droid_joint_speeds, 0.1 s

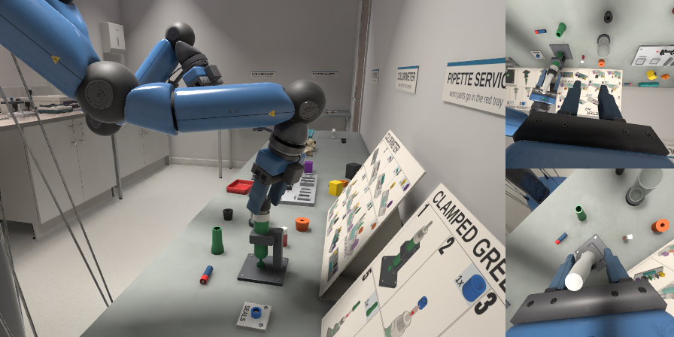R joints -1 40 54 17 -109 51, 600 -147 160, -26 28 -92, 73 69 0, 52. L joints -11 10 129 11 -108 -14, 511 89 314, 45 -27 -85, 52 86 0, 34. Torso joints 776. Base. Camera 532 -776 414, 7 96 -28, 100 -7 0

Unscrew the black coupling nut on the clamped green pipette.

[0.10, -0.40, 0.69, 0.20, 0.21, 1.39, 0.87, 0.01, 0.00, -0.01, 0.00, 0.01, 0.00, 0.64, 0.000, 0.000, 0.000, 0.00]
